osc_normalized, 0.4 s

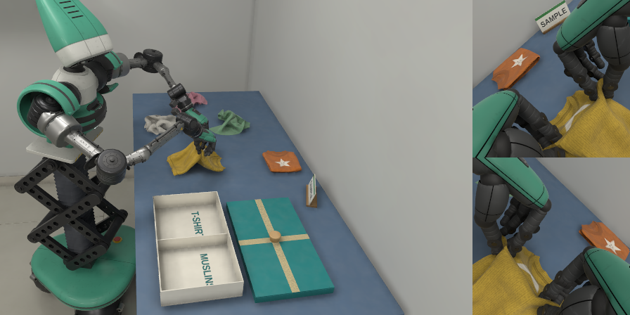R 522 75 100, -11 13 -98, 66 75 3, 1, tips 15 37 125, 21 52 126, 4 54 125, -13 48 121, -28 49 109. L 487 162 100, 2 -17 -98, -100 4 -3, 2, tips 15 -36 125, 21 -53 126, 3 -54 125, -12 -43 120, -27 -49 109. Base. Camera 823 -1391 990, -9 85 -52, 99 15 7

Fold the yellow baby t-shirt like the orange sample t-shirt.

[0.127, 0.057, 0.147, 0.000, 0.000, 0.000, 1.00, 0.000, 0.000, 0.000, 0.000, 0.000, 0.000, 0.000, 0.000, 0.000, 0.000, 0.000, 0.000, 0.000, 0.000, 0.000, 0.134, 0.057, 0.148, 0.000, 0.000, 0.000, 1.00, 0.000, 0.000, 0.000, 0.000, 0.000, 0.000, 0.000, 0.000, 0.000, 0.000, 0.000, 0.000, 0.000, 0.000, 0.000, 0.000, 0.000, 0.000]
